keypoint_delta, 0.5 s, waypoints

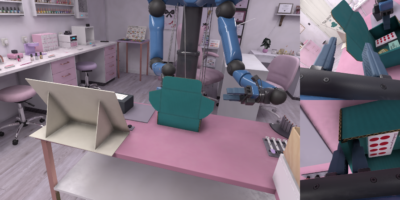R 90 498 1052, -11 94 -32, 95 0 -32, 14. L 377 339 911, -100 2 8, 7 76 65, 50. Base. Camera 546, 1 39 92, 100 -4 0

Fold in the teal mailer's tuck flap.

R500505500513501495487501504 L434469462520459559495539527 B500500500
